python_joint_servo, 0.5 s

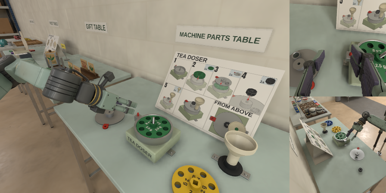R joints -55 102 74 136 122 91 -88, 726 -60 127, 78 9 -62, 12 -99 1, 58. Torso joints 601. Camera 454 -448 425, 61 63 -49, 71 -70 -1
arm.servo_j([-0.967, 1.772, 1.291, 2.368, 2.137, 1.584, -1.530])
arm.gripper.move(0.058)
torso.move(0.601)

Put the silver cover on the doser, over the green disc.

arm.servo_j([-1.022, 1.818, 1.374, 2.368, 2.134, 1.747, -1.779])
